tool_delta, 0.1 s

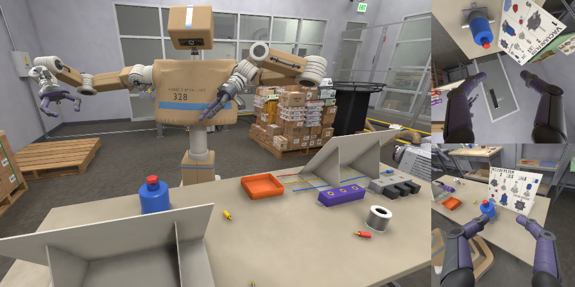R -532 153 684, 67 45 -59, -70 14 -70, 48, tips 0 -33 146, 0 32 147. L -32 162 649, -62 59 -51, 41 -31 -86, 62, tips 0 40 146, 0 -39 147. Base. Camera 540, 0 37 93, 100 0 0

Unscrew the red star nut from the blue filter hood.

R500500500500500500501t500500500i500501500 L527480535502512486501t500500500i500500500
